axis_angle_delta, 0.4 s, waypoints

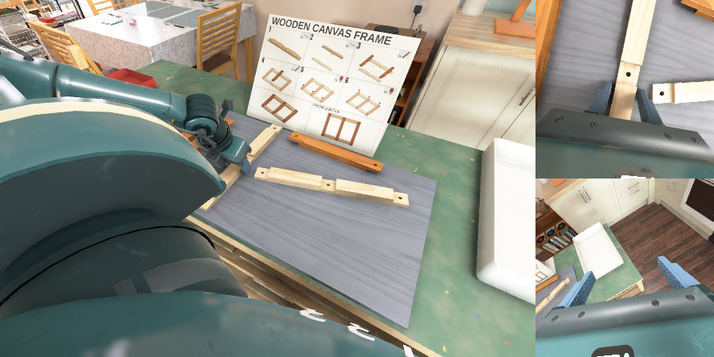R 376 -346 1287, 76 3 -65, -1 -100 -6, 110. L 330 486 889, 39 14 -91, 35 -94 1, 46. Base. Head 51 46. Camera 81 62 1337, 44 54 -72, 77 -64 0

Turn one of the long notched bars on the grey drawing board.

right position: 0.0 0.0 0.0
left position: 0.0 0.0 0.0; rotation: 0.15 -0.26 -0.95 0.1; gripper: 0.6
base: 0.0 0.0 0.0
